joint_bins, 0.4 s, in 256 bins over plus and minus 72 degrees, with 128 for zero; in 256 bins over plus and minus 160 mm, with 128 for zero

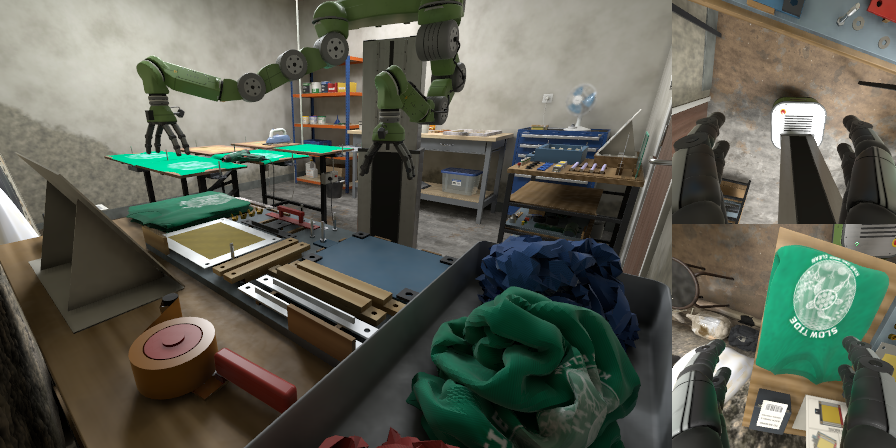R joints 43 70 -18 54 131 133 -2, 532 -621 218, 0 0 -100, 0 100 0, 126, tips 18 -74 147, 18 74 147, -18 74 147, -18 -74 147. L joints -14 -51 88 74 123 144 -133, 368 123 167, 0 0 -100, 0 -100 0, 126, tips 18 74 147, 18 -74 147, -18 -74 147, -18 74 147. Torso joints 795. Base. Camera 1338 400 356, -85 -40 -33, -42 91 -1

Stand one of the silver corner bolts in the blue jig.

128 128 128 128 128 128 128 255 128 128 128 128 128 128 128 128 128 128 128 128 127 128 128 128 128 128 128 255 128 128 128 128 128 128 128 128 128 128 128 128 128 163 201 121
